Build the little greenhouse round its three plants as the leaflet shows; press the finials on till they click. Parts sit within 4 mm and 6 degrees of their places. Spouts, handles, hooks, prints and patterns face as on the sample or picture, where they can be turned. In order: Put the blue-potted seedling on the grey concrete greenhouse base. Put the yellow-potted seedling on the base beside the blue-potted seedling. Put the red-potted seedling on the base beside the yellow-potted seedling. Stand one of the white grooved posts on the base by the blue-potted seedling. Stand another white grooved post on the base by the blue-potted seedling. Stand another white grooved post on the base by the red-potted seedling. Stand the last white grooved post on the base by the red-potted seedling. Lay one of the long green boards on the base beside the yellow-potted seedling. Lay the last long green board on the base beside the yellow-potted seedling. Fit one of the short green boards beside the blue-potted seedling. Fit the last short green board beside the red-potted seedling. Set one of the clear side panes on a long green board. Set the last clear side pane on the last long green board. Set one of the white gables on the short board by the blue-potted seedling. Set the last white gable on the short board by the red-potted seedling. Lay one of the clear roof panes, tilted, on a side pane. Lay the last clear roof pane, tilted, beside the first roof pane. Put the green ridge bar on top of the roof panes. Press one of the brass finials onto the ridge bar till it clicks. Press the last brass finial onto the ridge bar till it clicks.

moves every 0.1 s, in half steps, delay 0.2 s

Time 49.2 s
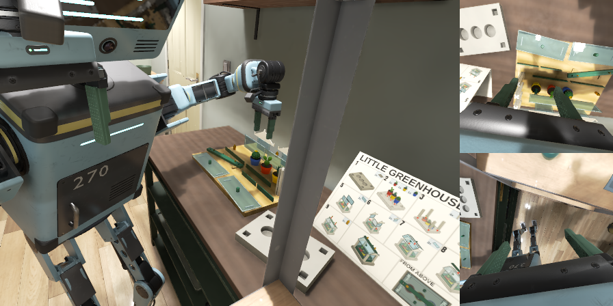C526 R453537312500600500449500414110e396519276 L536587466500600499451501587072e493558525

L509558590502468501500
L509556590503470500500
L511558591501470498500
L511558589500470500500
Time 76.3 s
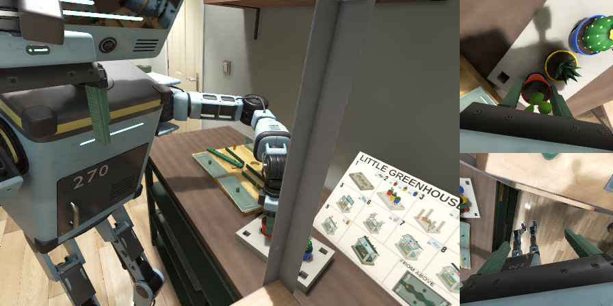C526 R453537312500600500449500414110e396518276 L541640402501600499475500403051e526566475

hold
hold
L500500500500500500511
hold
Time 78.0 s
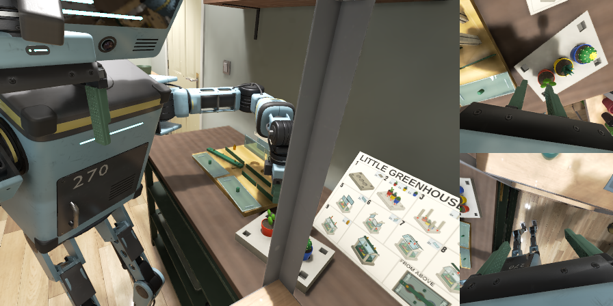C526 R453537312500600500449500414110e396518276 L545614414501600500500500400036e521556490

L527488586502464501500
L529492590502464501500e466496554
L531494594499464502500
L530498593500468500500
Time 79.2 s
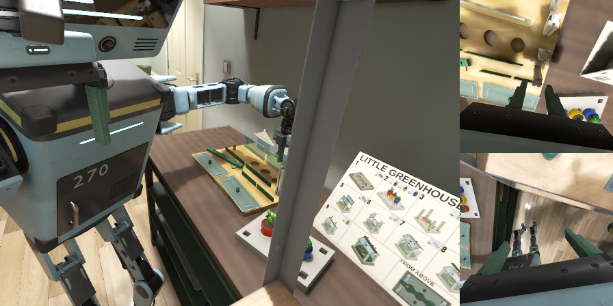C526 R453537312500600500449500414110e396518276 L558612458500600500551500414036e506558513

L501538498
L500552500
L500552500
L500544500
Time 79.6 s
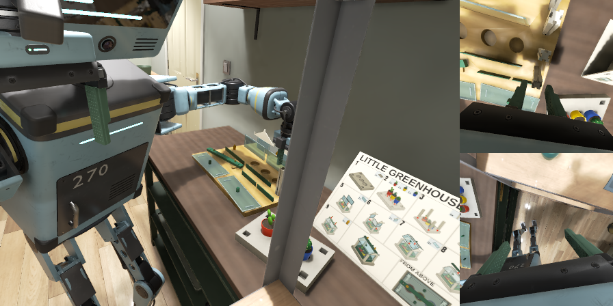C526 R453537312500600500449500414110e396518276 L558617457500600501551501414036e506559513

L500530500
L500514500
hold
hold
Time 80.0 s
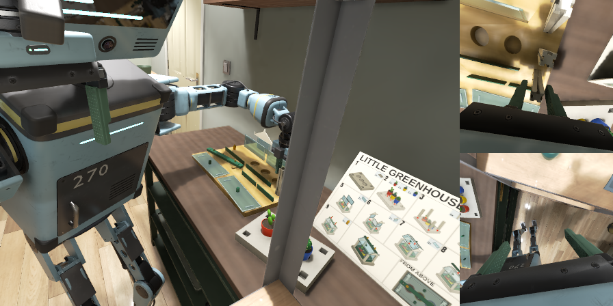C526 R453537312500600500449500414110e396518276 L558625457500600501551501414036e506561513

L500500500500500500476
hold
hold
hold
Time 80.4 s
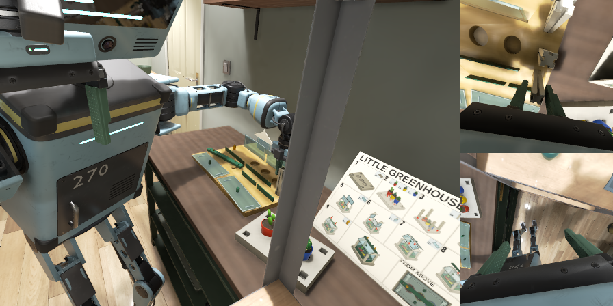C526 R453537312500600500449500414110e396518276 L558625457500600501551500414020e506561513

hold
hold
L500482500
L500464497
L500450483
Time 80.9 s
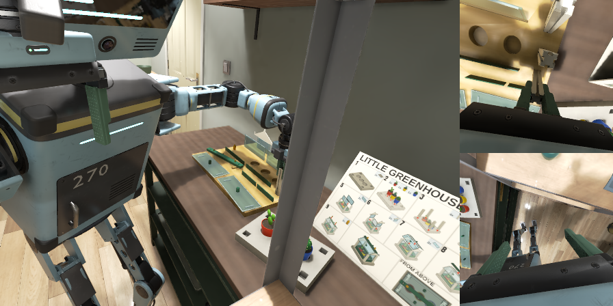C526 R453537312500600500449500414110e396518276 L558624457500600500551500414019e506560513

L500444463
L500442434500496500500e533476460
L499446411500494500500
L500448400500494500500
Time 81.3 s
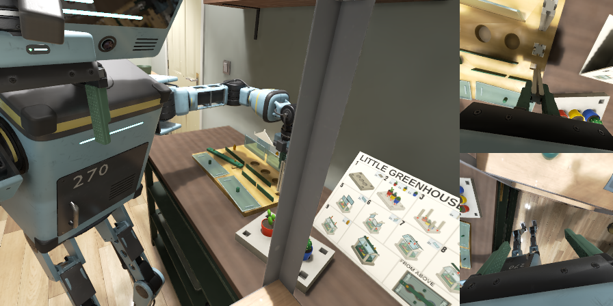C526 R453537312500600500449500414110e396518276 L558613449500600500552500414019e510557509

L500454397500494500500
L498456396500492500500
L498458396498490499500
L499460394498490499500
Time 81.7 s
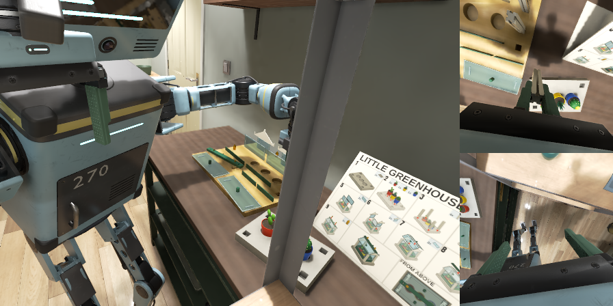C526 R453537312500600500449500414110e396518276 L559602427500600501556501417019e520552493

L499460394500492500500e527470407
L498460396500492500500
L499462394498490499500
L501472392498490499500
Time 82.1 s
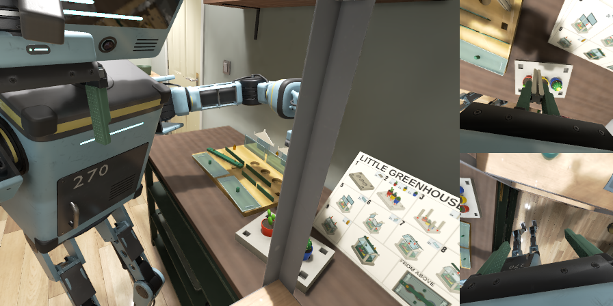C526 R453537312500600500449500414110e396518276 L559593404500600500562500421019e526547473

L499478391500492500500
L499494391500492500500
L499516391498492499500
L500548407498492499500
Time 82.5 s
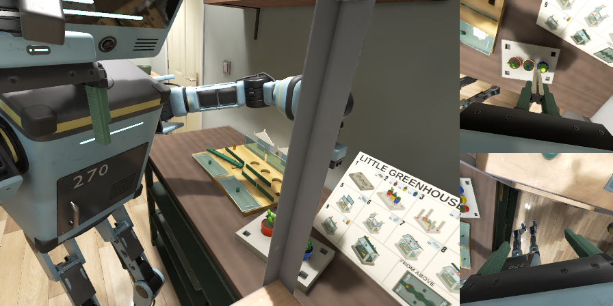C526 R453537312500600500449500414110e396518276 L559589381500600500567501426019e527544450

L501574427498494499500
L502586452498494499500
L501582474
L501564491500498500500
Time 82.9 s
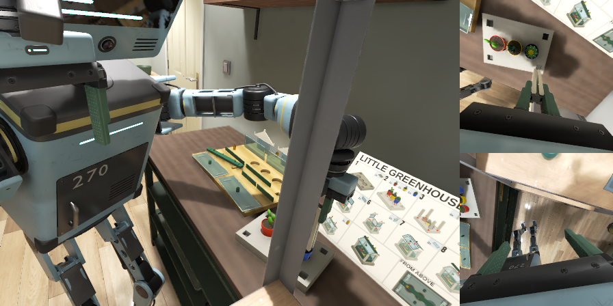C526 R453537312500600500449500414110e396518276 L559603364500600500571500429019e525551434

L501542498
L500522500
hold
L500500500
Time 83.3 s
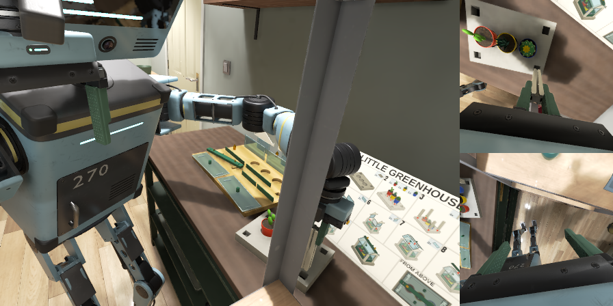C526 R453537312500600500449500414110e396518276 L559613363500600500571500430019e525556432

hold
L500500500
L502510501
L502520501
L502524504
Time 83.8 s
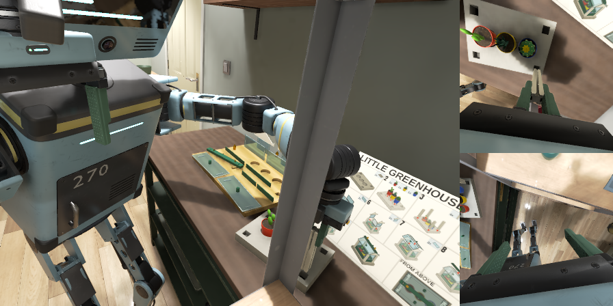C526 R453537312500600500449500414110e396518276 L559614363500600500571500430019e525556432

L502524501
L502530501
L500534500
L500530500
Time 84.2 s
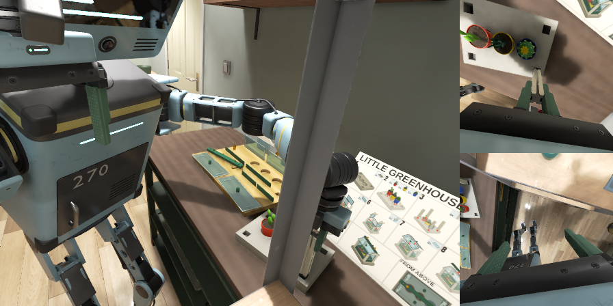C526 R453537312500600500449500414110e396518276 L559619363500600500571500430019e525559432

L500522500
L500512500
hold
hold
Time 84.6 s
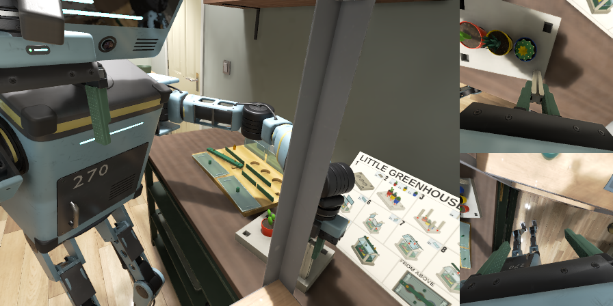C526 R453537312500600500449500414110e396518276 L559624364500600500571500430019e525561432

L500500500500500500511
hold
hold
hold
L500490500
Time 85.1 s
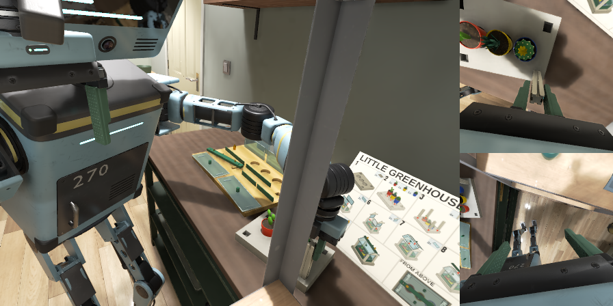C526 R453537312500600500449500414110e396518276 L559624364500600500571500430030e525562432

L500474500
L501452506
L503436517e504460518
L510438541500500500506
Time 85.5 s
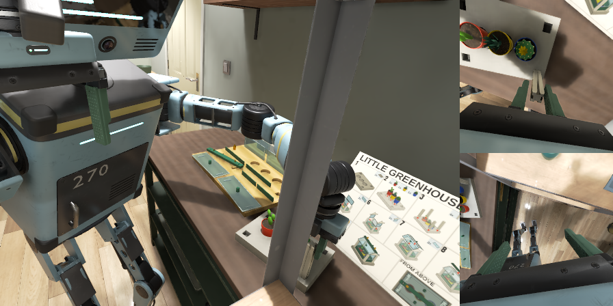C526 R453537312500600500449500414110e396518276 L559621364500600500571500430030e525559433

L517458576500504500500
L524478601500506500500
L527488607500506500500
L527492607502506501500
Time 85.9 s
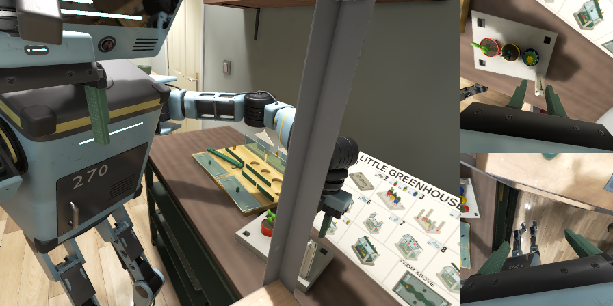C526 R453537312500600500449500414110e396518276 L562610375500600500570500429036e528553447

L527494607502508501500
L526498605500508500500
L527500607500508500500
L527500607502510501500
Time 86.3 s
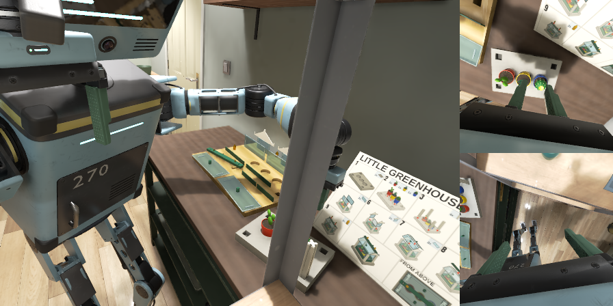C526 R453537312500600500449500414110e396518276 L567608399500600500566500425036e528553467

L525500606502510501500
L526500605500508500500e479500571
L526500605500508500500e476496564
L525500606500508500500
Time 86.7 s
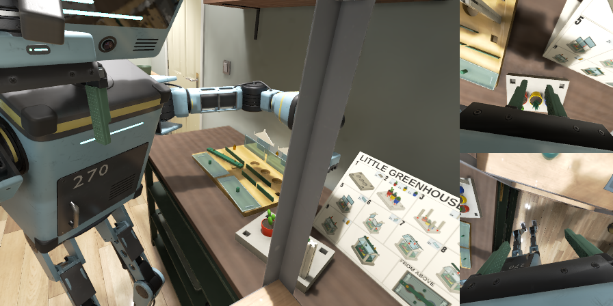C526 R453537312500600500449500414110e396518276 L573608422500600500561500421036e524554483

L527498607500508500500
L527506607502508501500
L528502606500508500500
L526506602501506498500
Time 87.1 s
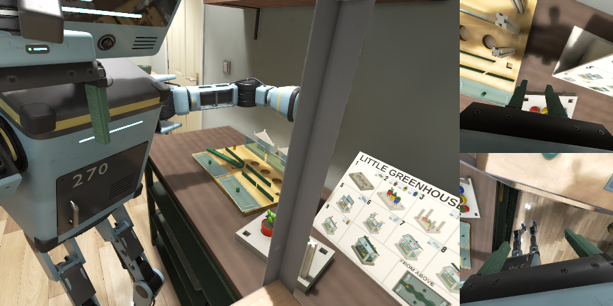C526 R453537312500600500449500414110e396518276 L578608445500600500556500417036e518555495

L522510597501504498500
L518512579500504500500
L513514554
L509512529
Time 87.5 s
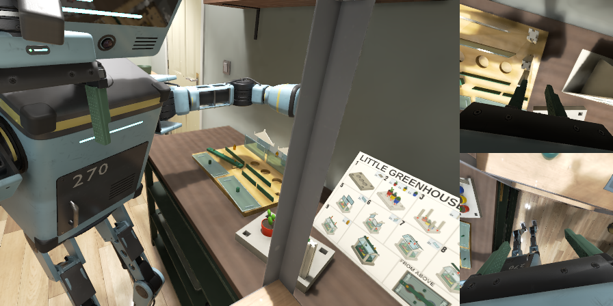C526 R453537312500600500449500414110e396518276 L583610467500600500552500415036e514556502

hold
hold
L500500500
hold
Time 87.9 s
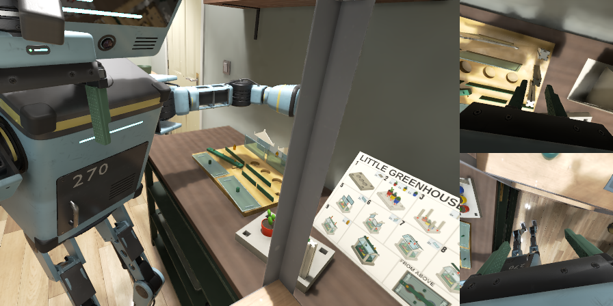C526 R453537312500600500449500414110e396518276 L584612472500600500552500414036e514557503

L500510500
L500528500
L499544502
L500554500500502500500
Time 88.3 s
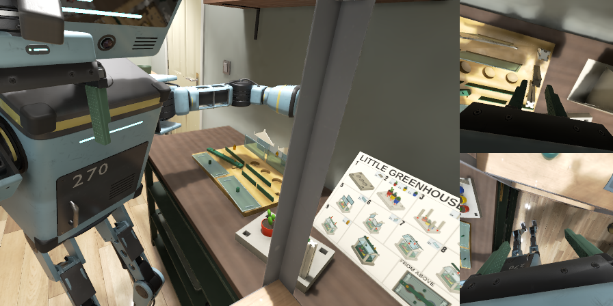C526 R453537312500600500449500414110e396518276 L584614472500600500552500414036e514558503

L500550500
L500538500
L500522500
hold
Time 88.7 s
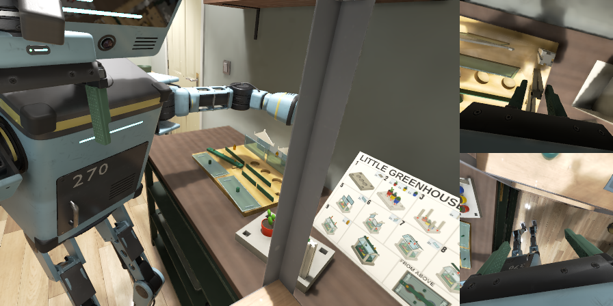C526 R453537312500600500449500414110e396518276 L584624473500600500551500414036e514561503

hold
L500500500500500500476
hold
hold
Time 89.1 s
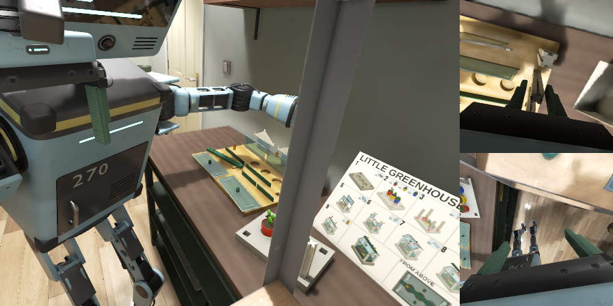C526 R453537312500600500449500414110e396518276 L584625473500600500551500414028e514561503

hold
hold
L500500500500500500492
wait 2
L500484500
L500466500
L500448497
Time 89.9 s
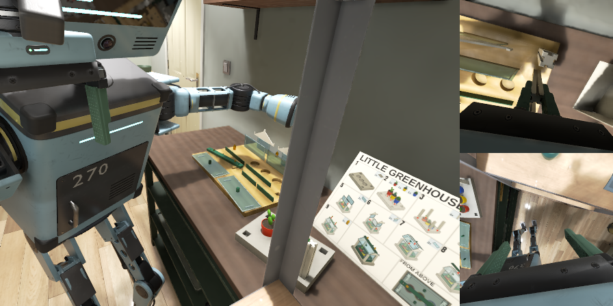C526 R453537312500600500449500414110e396518276 L584625473500600500551500414019e514561503

L498438489500498500500e500478500
L498426472500496500500e508468489
L496420450502494501500e515472476
L497426429500494500500e519474467
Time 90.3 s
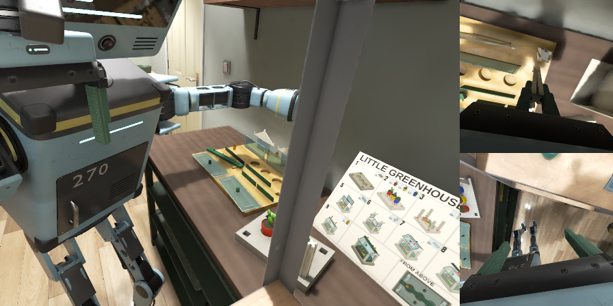C526 R453537312500600500449500414110e396518276 L584614471500600500552500415019e514556502

L494446415500494500500
L494458405500492500500
L493470399500492500500
L494478395500492500500
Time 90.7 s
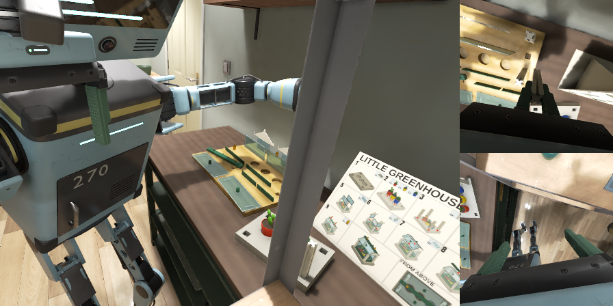C526 R453537312500600500449500414110e396518276 L584599455500600500556500417019e519551494

L494484395500490500500
L494490395499490502500
L494494395499492502500
L494498395500492500500
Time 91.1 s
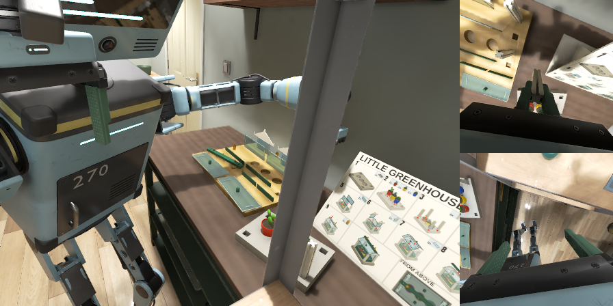C526 R453537312500600500449500414110e396518276 L582595432500600500562500421019e525549479

L494502395498490499500
L494510395498490499500e509492415
L494518398500492500500e505496407
L495532400500494500500e501512410
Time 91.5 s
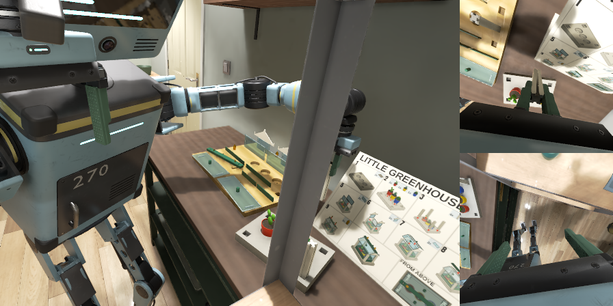C526 R453537312500600500449500414110e396518276 L581595409500600500567500426019e528548461

L495548410500494500500
L497560432498494499500
L500560456498496499500
L500552480
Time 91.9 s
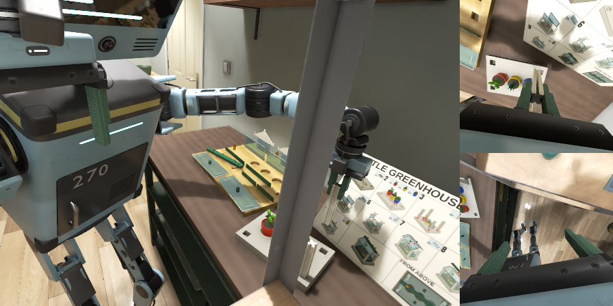C526 R453537312500600500449500414110e396518276 L580603389499600500570501429019e527552444

L500536493
L500518500
hold
hold
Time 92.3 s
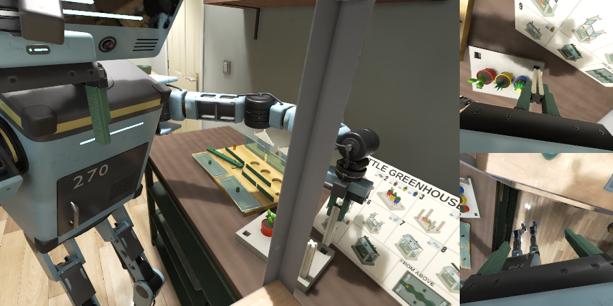C526 R453537312500600500449500414110e396518276 L580613385500600499571500430019e527556441

hold
L500520500
L500540500501498498500
L500546500
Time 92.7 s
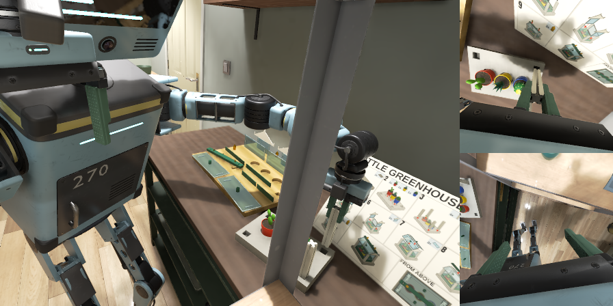C526 R453537312500600500449500414110e396518276 L580614385500600499571500430019e527557441

L502536501
L500530500
L500522500
L500512500
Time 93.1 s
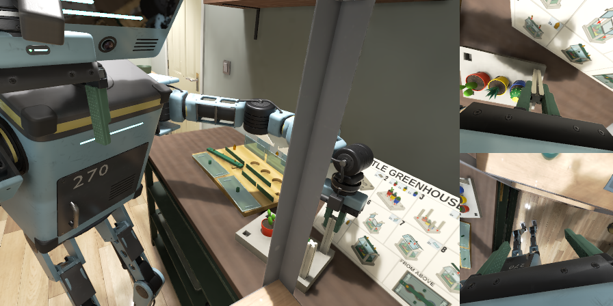C526 R453537312500600500449500414110e396518276 L580623385500600500572500430019e527561441

hold
hold
L500502500500500500511
hold
hold
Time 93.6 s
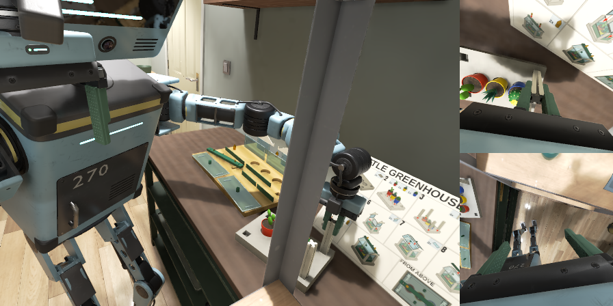C526 R453537312500600500449500414110e396518276 L580624385500600500572500430019e527562441

hold
L500490500
L500474500
L500454503
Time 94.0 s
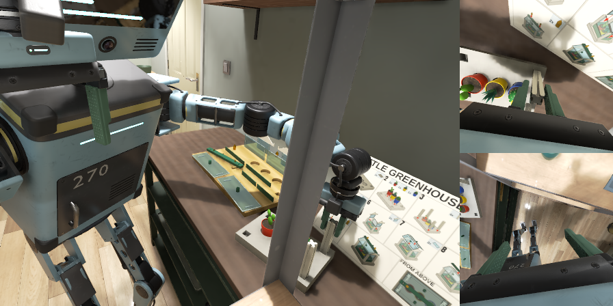C526 R453537312500600500449500414110e396518276 L580625385500600500572500430030e527562441

L499440509
L497440532500502500506
L494456567500506500500
L491474595500508500500
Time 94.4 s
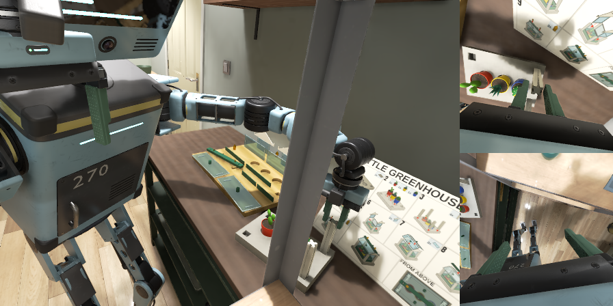C526 R453537312500600500449500414110e396518276 L580614386500600500572499430031e528556445

L490486603500510500500
L490492603502510501500
L490494601502512501500
L488496600502512501500
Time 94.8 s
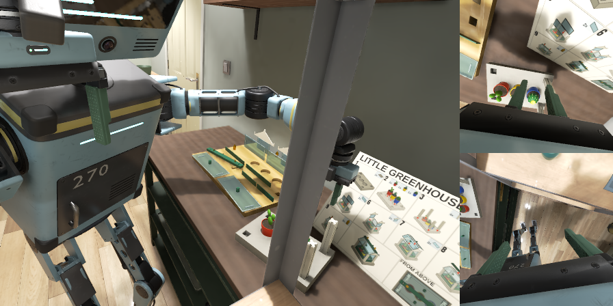C526 R453537312500600500449500414110e396518276 L578609407501600500567499426036e528554468

L490498603499512502500
L491500602499512502500e474500582
L490502603502512501500e469500578
L488504602502512501500e463502577
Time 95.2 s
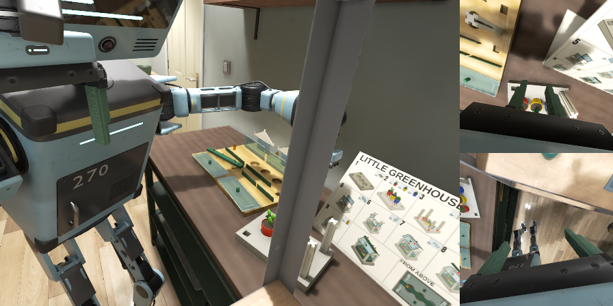C526 R453537312500600500449500414110e396518276 L575608428500600500560499420036e522554487

L490502601500512500500
L489508598500510500500
L492510590502508501500
L495512573
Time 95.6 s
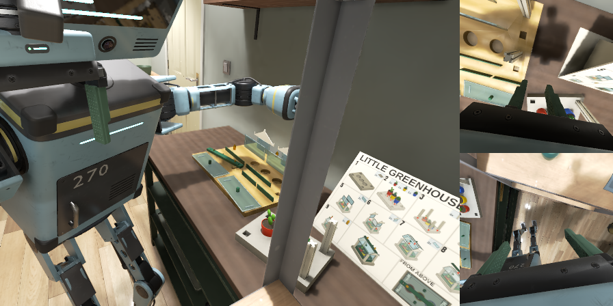C526 R453537312500600500449500414110e396518276 L573609450500600500553500415036e514556503

L495514548500502500500
L496512527
hold
L502502501
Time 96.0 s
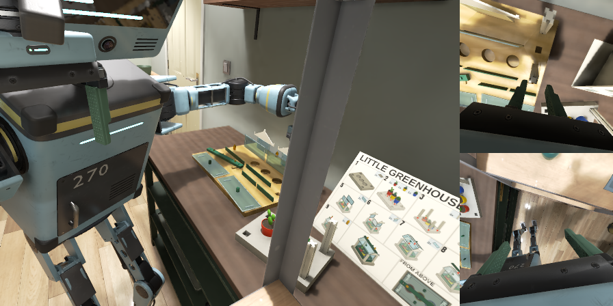C526 R453537312500600500449500414110e396518276 L571611464500600500550500413036e509557510

hold
hold
L500518500
L501538498
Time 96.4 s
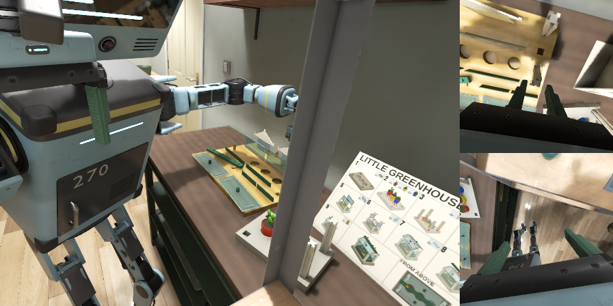C526 R453537312500600500449500414110e396518276 L571612465500600500550500413036e509557510

L503552500
L503552500
L500544500
L500530500
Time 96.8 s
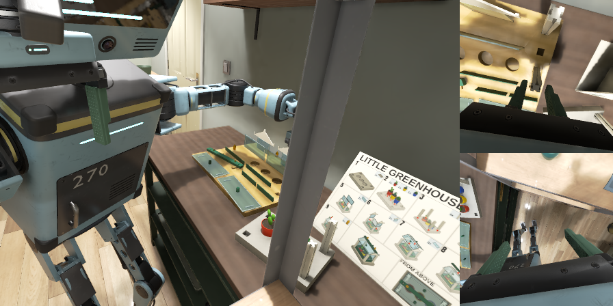C526 R453537312500600500449500414110e396518276 L572620465500600500550500413036e509560509

L500514500
hold
hold
L500500500500500500476
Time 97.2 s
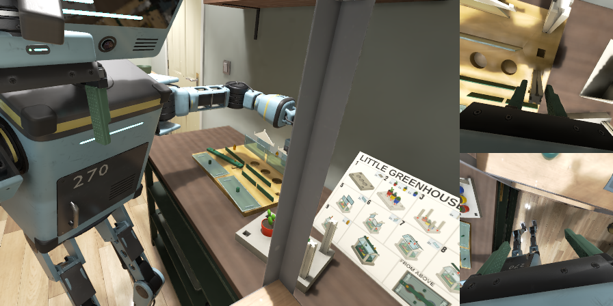C526 R453537312500600500449500414110e396518276 L572625465500600500550500413036e510561509

hold
hold
hold
hold
hold
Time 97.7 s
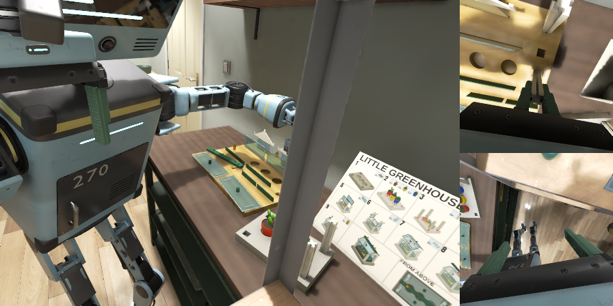C526 R453537312500600500449500414110e396518276 L572625465500600500550500413019e510561509

L500482500500500500492
L497464498
L488454486500498500500
L475452470500496500500
L459454447500494500500
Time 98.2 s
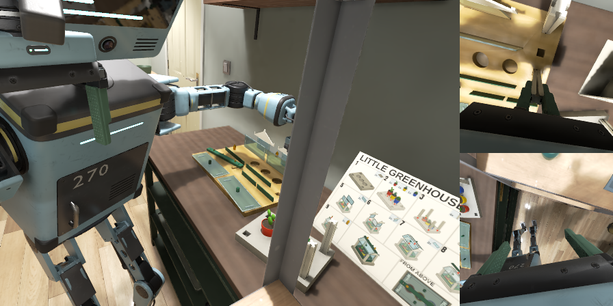C526 R453537312500600500449500414110e396518276 L571621464500600500550500414019e509559509

L445460426500494500500e507482490
L438466414500492500500
L437470413500490500500
L436478415500488503500
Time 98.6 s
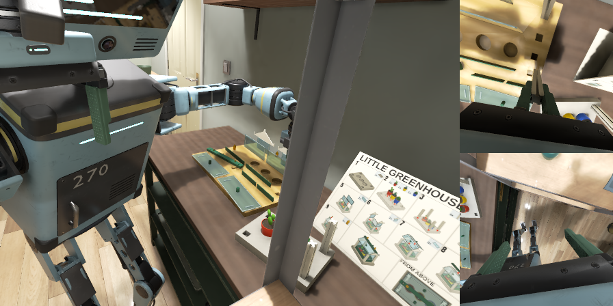C526 R453536312500600500449500414110e396518276 L562611451501600500554500416019e510556508

L436476415499488502500
L434478414499488502500e525482461
L434480414500488500500
L435484412500490500500
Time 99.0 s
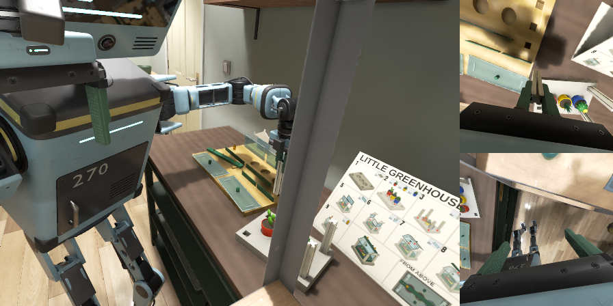C526 R453537312500600500449500414110e396518276 L548606433501600500561500421019e516554500

L435490412500490500500
L435502412499490502500
L437512416497490500500e526490430
L448530428498492499500
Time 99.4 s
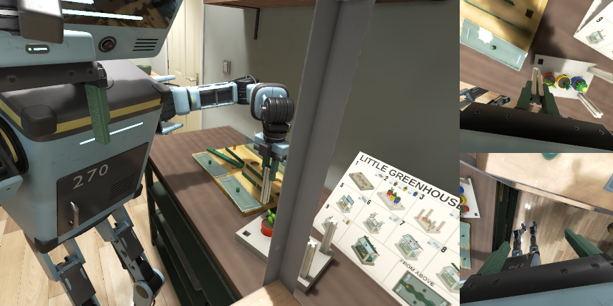C526 R453537312500600500449500414110e396518276 L534603413501600501567500426019e522551487

L459544447500494500500
L478546469
L492536487
L500520497
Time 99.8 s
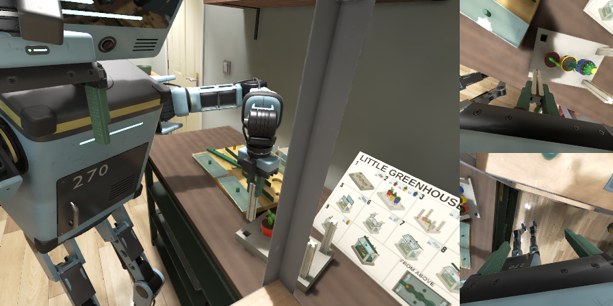C526 R453537312500600500449500414110e396518276 L524610399500600501571500430019e526553475

L500506500
L500500500500498500500
hold
hold
